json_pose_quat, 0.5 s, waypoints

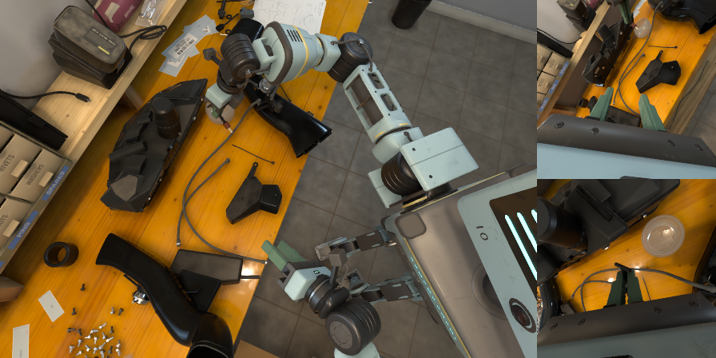R 410 -617 1102, 38 -7 -92, -80 -53 -28, 6. L 407 -214 1163, 30 -82 -48, -63 20 -75, 45. Camera 452 -192 1770, -14 -27 -95, -92 39 3
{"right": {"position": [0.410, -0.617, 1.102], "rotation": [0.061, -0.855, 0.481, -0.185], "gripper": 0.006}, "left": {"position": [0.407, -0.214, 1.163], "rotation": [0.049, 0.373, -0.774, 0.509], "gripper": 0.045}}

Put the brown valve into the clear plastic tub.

{"right": {"position": [0.391, -0.704, 1.089], "rotation": [-0.137, -0.851, 0.425, -0.277], "gripper": 0.000}}
